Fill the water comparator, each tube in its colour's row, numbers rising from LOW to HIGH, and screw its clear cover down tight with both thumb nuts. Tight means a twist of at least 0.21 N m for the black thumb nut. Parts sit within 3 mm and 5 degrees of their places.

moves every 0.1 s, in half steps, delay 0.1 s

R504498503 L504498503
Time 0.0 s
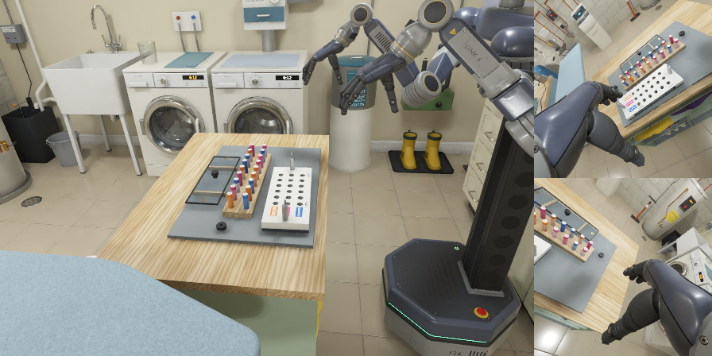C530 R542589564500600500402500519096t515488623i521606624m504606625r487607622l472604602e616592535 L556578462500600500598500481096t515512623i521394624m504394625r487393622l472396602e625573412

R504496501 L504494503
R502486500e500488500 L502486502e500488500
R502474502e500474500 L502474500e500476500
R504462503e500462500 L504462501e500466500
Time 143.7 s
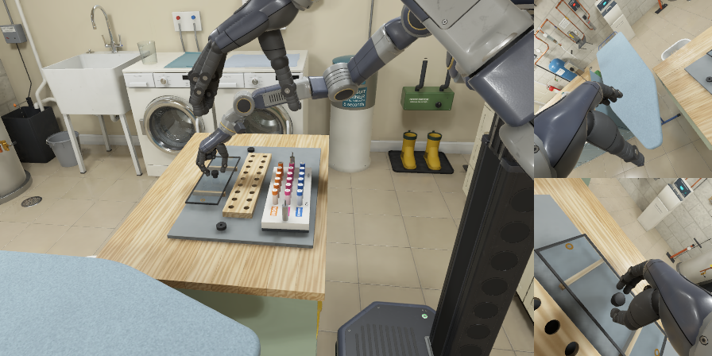C530 R449643509500600500402500482033t515523625i524570625m506571626r490540566l478539559e551581528 L489539366500600500599500485096t515512623i521394624m504394625r487393622l472396602e561533318

hold
Rt500505500i500496500m500495500
Rt500506500i500495500m500494500
Rt500506500i500495500m500494500
Rt500505500i500495500m500494500
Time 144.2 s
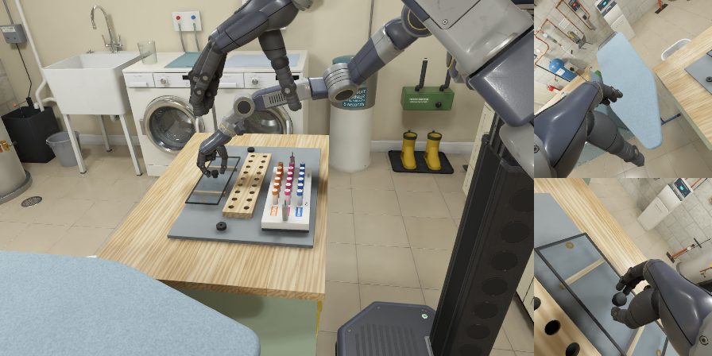C530 R449643509500600500402500482025t515527625i524567625m506567626r490540566l478539559e551581528 L489538366500600500599500485096t515512623i521394624m504394625r487393622l472396602e561533318

Rt500505500i500495500m500494500
Rt500500499i500495500m500499499
Rt500502500i500499500m500497499
Rt501513496i499495498m500493497r500500499l501500499
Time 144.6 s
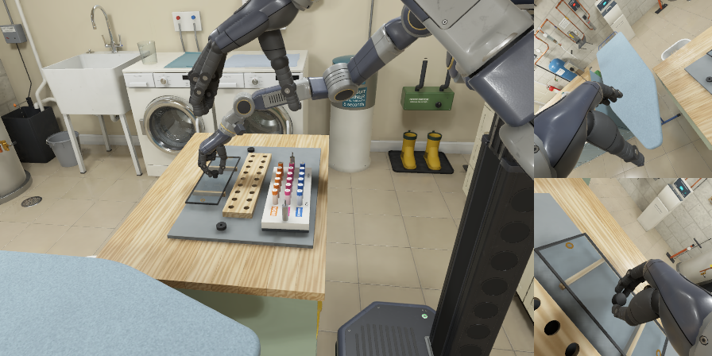C530 R449643509500600500402500482019t515529625i524562626m506563626r490540566l478539559e551581528 L489539366500600500599500485096t515512623i521394624m504394625r487393622l472396602e561533318

Rt502524492i498491496m499488495r500500497l501500497
hold
R501496502t502521493r500500497l501500497
R501480502r500500497
R503460500r500500497l500500498
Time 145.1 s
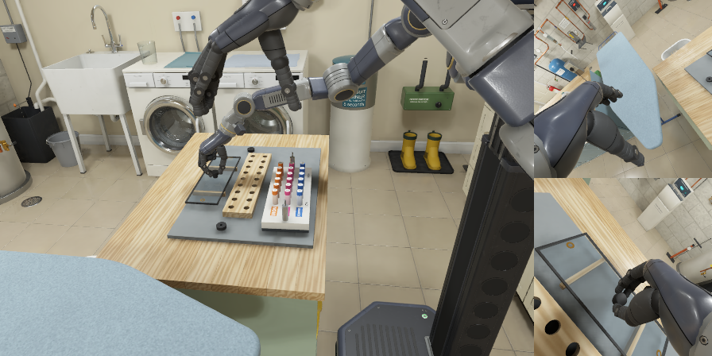C530 R449643509500600500402500482016t515531624i523561625m506562626r490540563l479539556e551581528 L489538366500600500599500485096t515512623i521394624m504394625r487393622l472396602e561533318

R506432498r500500497l500500498
R516414495t502522492i499490497m500488495r500500497l500500498
R537412482500498500500t502524491i499489496m500487494l500501498
R560422469t503527490i498488496m500486494r500501498e533508525
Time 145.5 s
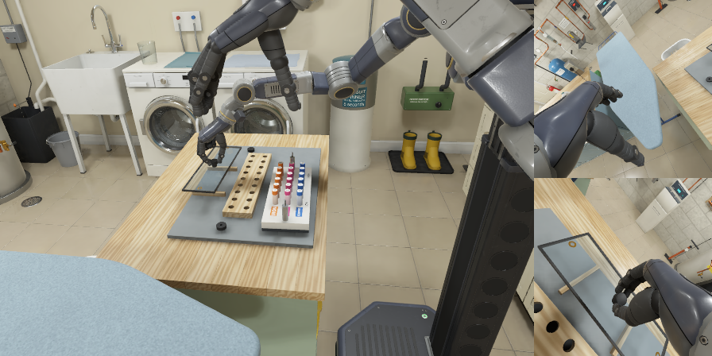C530 R450630509500600500402500482015t515531624i524562625m506562626r490540559l479539554e552580531 L489539366500600500599500485096t515512623i521394624m504394625r487393622l472396602e561533318

R581448457t503528489i497487496m500485493l500501499e547522516
R593472450499498498500r500501498l500501499e557534503
R599490448r499501499e562542491
R599498448e563544482
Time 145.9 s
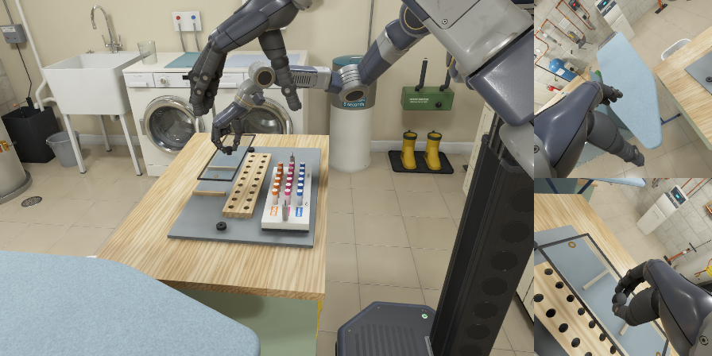C530 R466618500499600500402499480015t515532624i523561625m506562626r490541557l479540552e563585534 L489538366500600500599500485096t515512623i521394624m504394625r487393622l472396602e561533318

R601502446499498498500e567544474
R601502446t502528489i498487495r500501499l500501499e567542466
R601502446e570540456
R598504446502498499500
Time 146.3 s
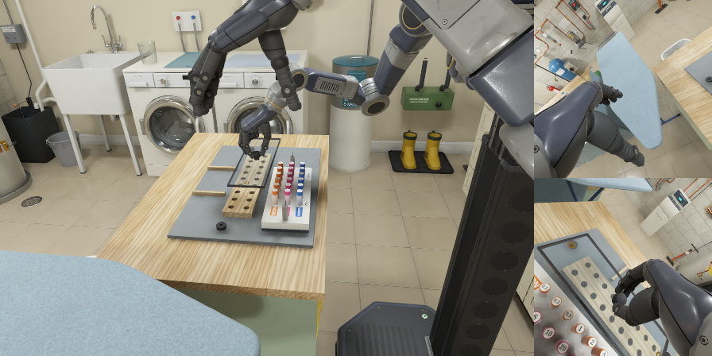C530 R487618489499600500402499480015t515532624i524561625m507562626r490542557l478541551e578595528 L489538366500600500599500485096t515512623i521394624m504394625r487393622l472396602e560533318

R584506455
R566510464
R542514479e545514453
R522514489e525506477
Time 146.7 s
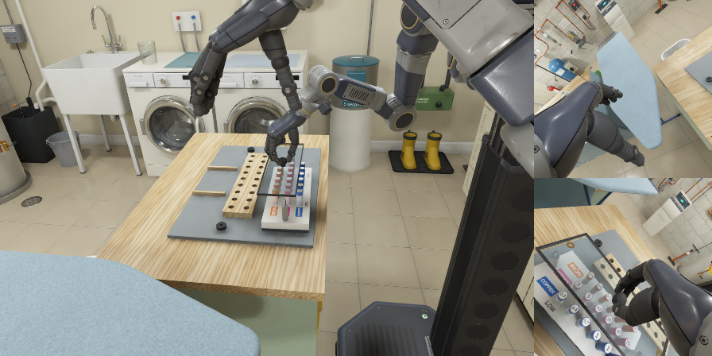C530 R505620479499600501402499479015t515532624i524561625m507562626r490542556l478542551e594603514 L490538366500600500599500485096t515512623i521394624m504394625r487393622l472396602e560533318

R510510497e511502491
hold
R503498500499500498500
hold
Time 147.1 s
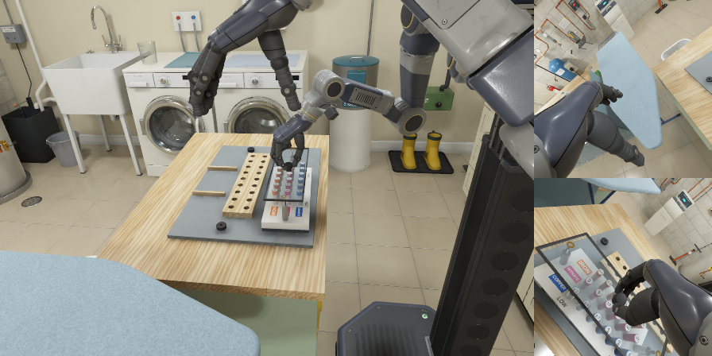C530 R507622477500600501402500479015t515532624i524561625m507562626r490542556l478542551e598604511 L489539366500600500599500485096t515512623i521394624m504394625r487393622l472396602e560533318

hold
hold
hold
R504500505
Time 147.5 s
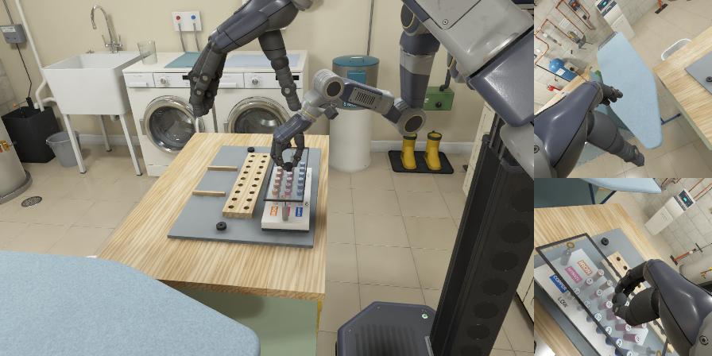C530 R507622477500600500402500479015t515532624i524561625m507562626r490542556l478542551e597604510 L489539366500600500599500485096t515512623i521394624m504394625r487393622l472396602e560533318

hold
hold
hold
R503500500498498501500
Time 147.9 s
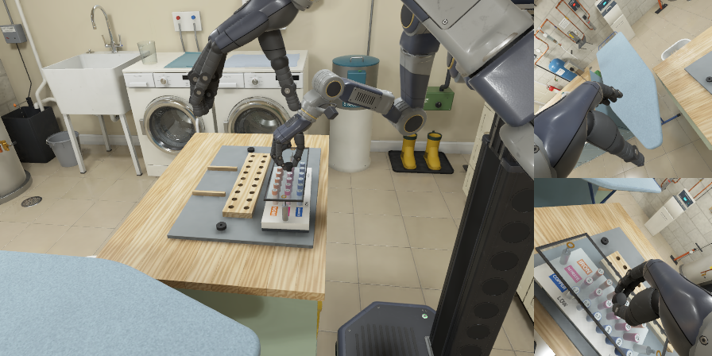C530 R507622477500600500402500479015t515532624i524561625m507562626r490542556l478542551e598604511 L489539366500600500599500485096t515512623i521394624m504394625r487393622l472396602e560533318

R503502500498496501500
R503504503
R504506502
R504510502
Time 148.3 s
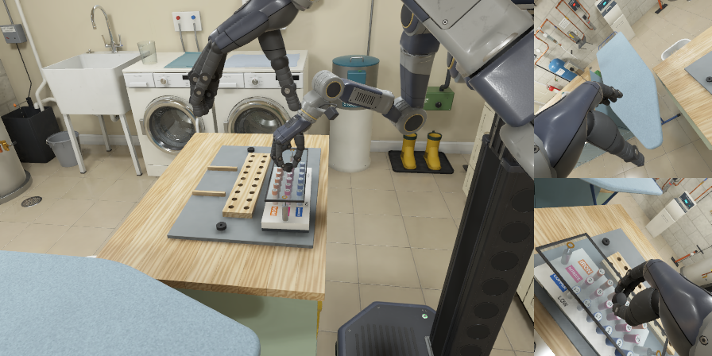C530 R507623477500600500403500477015t515532624i524561625m507562626r490542556l478542551e598603512 L489539366500600500599500485096t515512623i521394624m504394625r487393622l472396602e560533318

R503514500
R501518502
R501518502
R504510502
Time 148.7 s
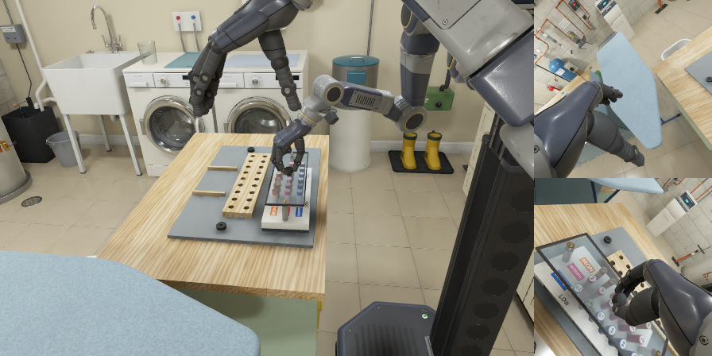C530 R507626477500600500403500477015t515532624i524561625m507562626r490542556l478542551e599603514 L489539366500600500599500485096t515512623i521394624m504394625r487393622l472396602e560533318

hold
R503500500
R501500502
hold
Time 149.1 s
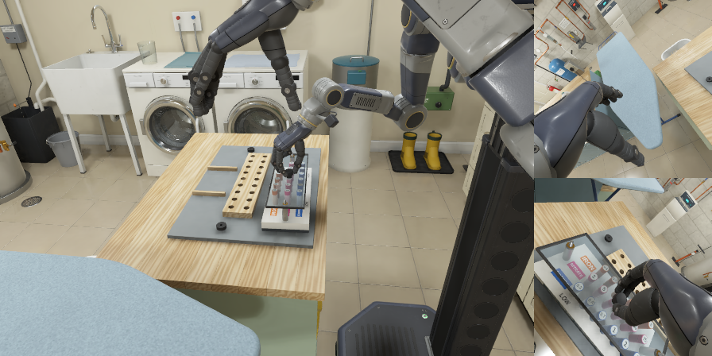C530 R508627477500600499403500477015t515532624i524561625m507562626r490542556l478542551e600602515 L489538366500600500599500485096t515512623i521394624m504394625r487393622l472396602e560533318

Rt502522492i498491496m499489495r500501500
Rt500507498i499497499m500496499r500501500
Rt500499500i500501500m500501500r500499500
Rt500498500i500502500m500502500r500499500
Rt500497500i500503500m500503500
Rt500496500i500504500m500504500
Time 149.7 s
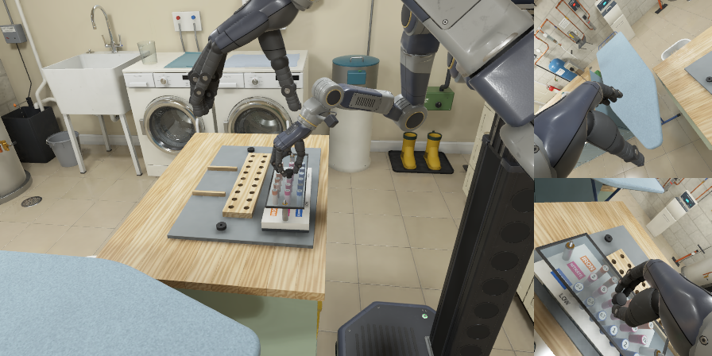C530 R507627477500600500403500477020t515529625i524563625m506564626r490542556l478542551e600602515 L489539366500600500599500485096t515512623i521394624m504394625r487393622l472396602e560533318

Rt500490499i500510500m500510499r500500503l500498504
Rt500492499i500508500m500508499r500499503l500499503
Rt500495500m500505500r500499507l501498505
Rr500499505l501499503
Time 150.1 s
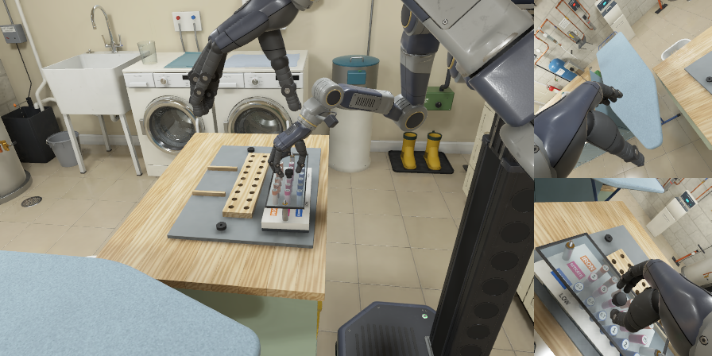C530 R507627477500600499403500477038t515520624i524573625m506573625r490541559l478540554e600602515 L489539366500600500599500485096t515512623i521394624m504394625r487393622l472396602e560533318

hold
Rt500501500r500500502l500500502
Rr500500502
Rr500500502l500500502
R501494502r500500502l500500502
R501478507
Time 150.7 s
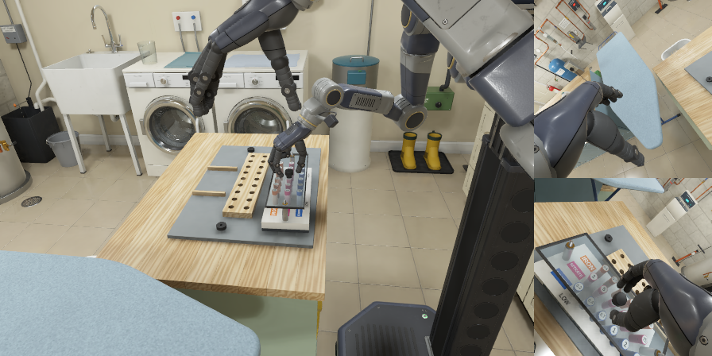C530 R507627477500600500403500477038t515520624i524573625m506574626r490540565l478539558e600602515 L489539366500600500599500485096t515512623i521394624m504394625r487393622l472396602e560533318

R498464517
R486468550500498500500
R473480584500496500500l501500500
R466490600500496500500
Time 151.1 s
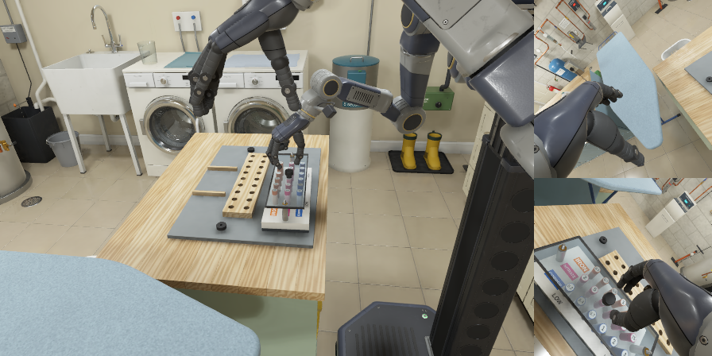C530 R506622482500600500403500477038t515520624i524573625m506574626r490540566l478539559e597603513 L489539366500600500599500485096t515512623i521394624m504394625r487393622l472396602e560533318

R464496604500496500500
R465498603500496500500
R466498600500496503500
R466500600501496502500
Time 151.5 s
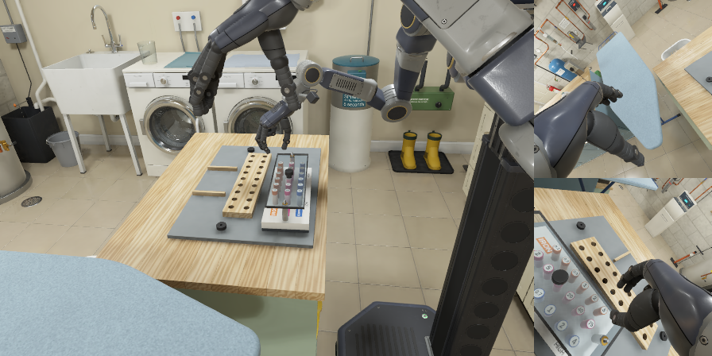C530 R497620505501600500404500473038t515520624i524573625m506574626r490540566l479539559e592598527 L489538366500600500599500485096t515512623i521394624m504394625r487393622l472396602e560533318

R467500602500496500500
R467498602500496500500e476460553
R464498602e474460550
R464500602501496502500e470460542
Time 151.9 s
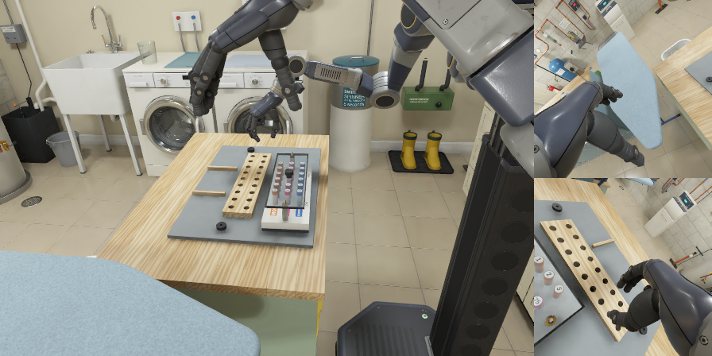C530 R489620527501600500405500470038t515520624i524573625m506574626r490540566l479539559e588590539 L489538366500600500599500485096t515512623i521394624m504394625r487393622l472396602e560533318

R466502600e465462536
R467510599501496502500e462462529
R468524593500496500500e457466520
R474550578500496500500e457476507
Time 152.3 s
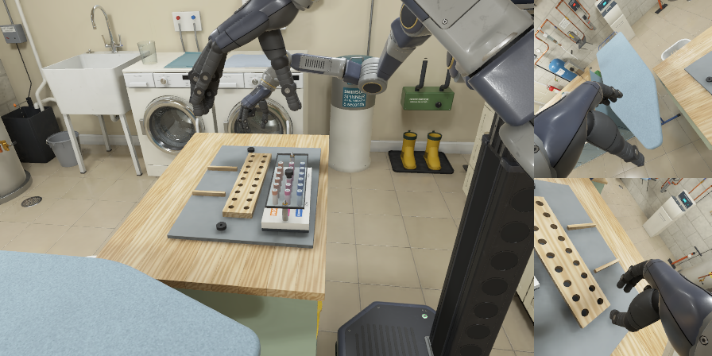C530 R481622549500600500405500467038t515520624i524573625m506574626r490540566l479539559e580582547 L489538366500600500599500485096t515512623i521394624m504394625r487393622l472396602e560533318

R480574558e461488496
R491580533501498502500
R500574513
R504556502
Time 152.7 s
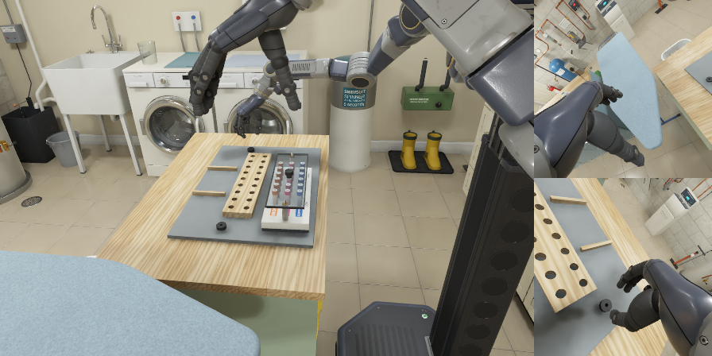C530 R476635562500600499406500465038t515520624i524573625m506574626r490540566l479539559e571578547 L489538366500600500599500485096t515512623i521394624m504394625r487393622l472396602e560533318

R503536497
R502518499
hold
hold
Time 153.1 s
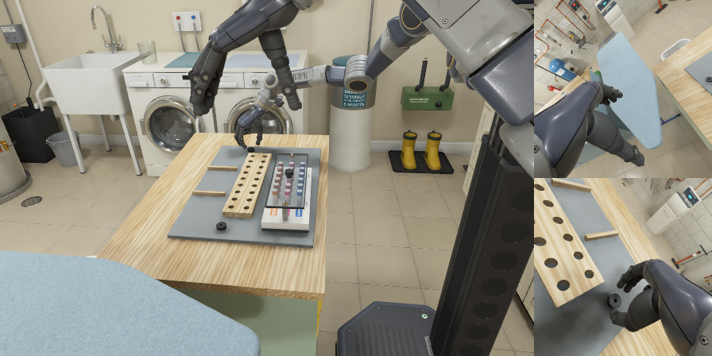C530 R476645563500600500406500465038t515520624i524573625m506574626r490540566l479539559e569580545 L490538366500600500599500485096t515512623i521394624m504394625r487393622l472396602e561533318

hold
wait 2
R503498497
R502496496
hold
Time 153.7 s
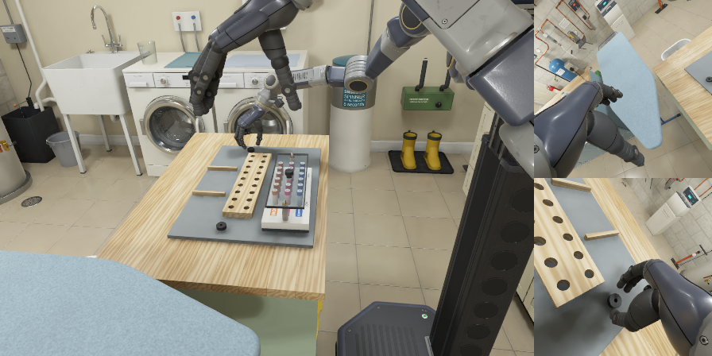C530 R476645562500600500406500465038t515520624i524573625m506574626r490540566l479539559e569580545 L489538366500600500599500485096t515512623i521394624m504394625r487393622l472396602e560533318

hold
hold
R501510502
R501522502
R502522499
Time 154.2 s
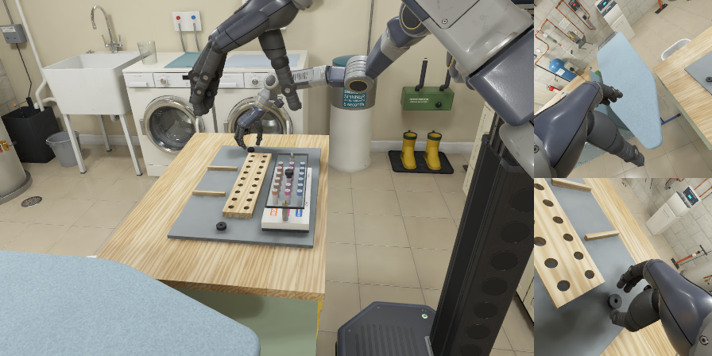C530 R476645562500600500406500465038t515520624i524573625m506574626r490540566l479539559e569580544 L489538366500600500599500485096t515512623i521394624m504394625r487393622l472396602e560533318

R502516499
hold
hold
hold
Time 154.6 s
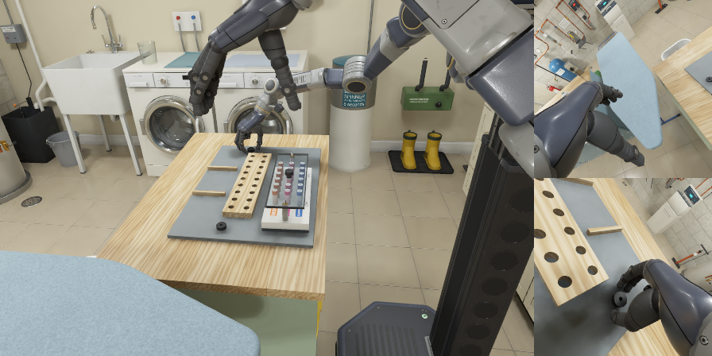C530 R476649563500600500406500465038t515520624i524573625m506574626r490540566l479539559e567580543 L489538366500600500599500485096t515512623i521394624m504394625r487393622l472396602e560533318

R503500500t500505500i500496500m500495500
hold
Ri500496500m500494500
Rt500504500i500496500m500494500
Rt500504500i500496500m500494500
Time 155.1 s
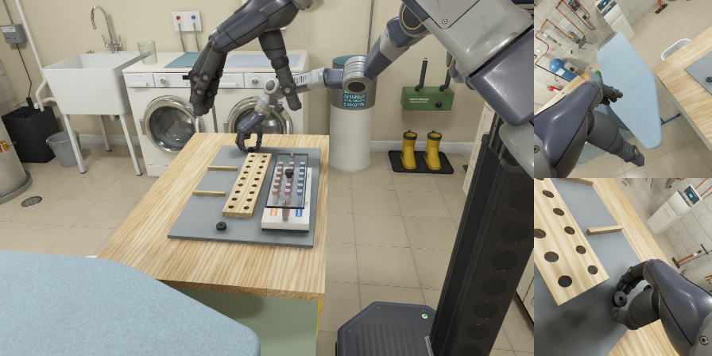C530 R476649563500600500406500465029t515525624i524569625m506569626r490540566l479539559e567580543 L489538366500600500599500485096t515512623i521394624m504394625r487393622l472396602e560533318

Rt500504500i500496500m500494500
Rt500499500i500496500m500499499
Ri500496500m500500499
Rt500502500i499500500m500498499
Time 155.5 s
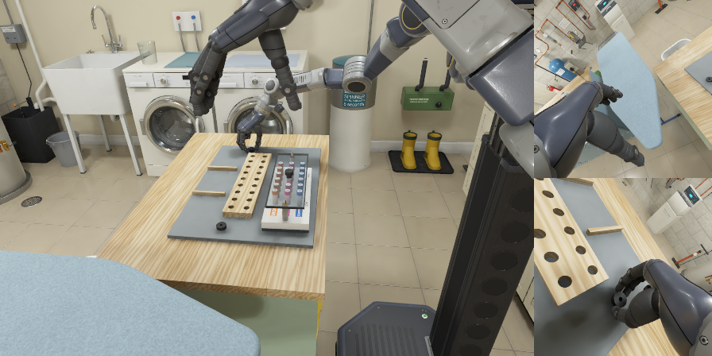C530 R476649563500600500406500465023t515526625i524565625m506564626r490540566l479539559e567580543 L489538366500600500599500485096t515512623i521394624m504394625r487393622l472396602e560533318

Rt501511498i499498500m500494499r500500499l500500499
Rt502517495i499495498m500492497r500500497l500500497
Rt501517495i499493498m499492497
R502486499i499492498m499490497r500500497l501500497
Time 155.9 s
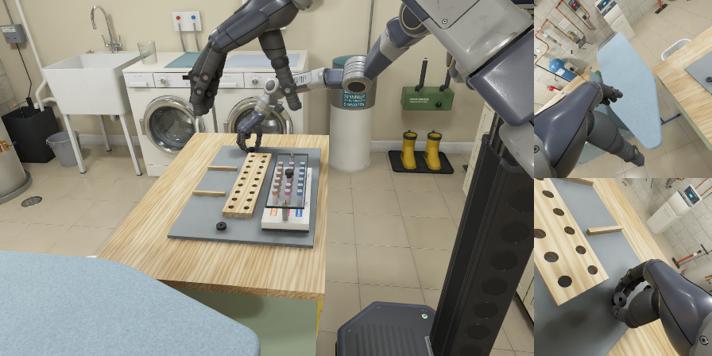C530 R476649563500600500406500465021t516528624i523564626m507563626r490540565l479539558e567580543 L489538366500600500599500485096t515512623i521394624m504394625r487393622l472396602e560533318

R502464499t500516496i499492498r500500497
R504438499500492500500m500490496r500500497l501501498
R505414496500476500500t500517495r500500497l500500498e502470527
R513404484500466500500t500519494i499492497m500490495r500500497l500500498e501468530
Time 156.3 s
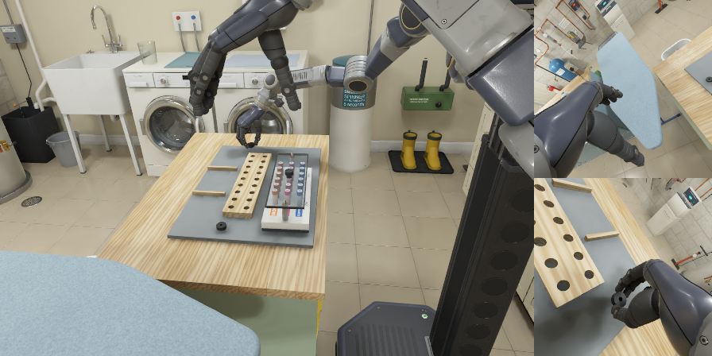C530 R476642562500600500407500463020t516528624i523563625m506562626r490540561l479540555e569580545 L489538366500600500599500485096t515512623i521394624m504394625r487393622l472396602e560533318

R527410463500462500500t501521494i499491497m500489495l500500498e512480521
R541432443499462498500t501522493i499491497r500501497l500501498e523496512
R551456427497462500500e531510503
R559478418497460500500m499488495l500501499
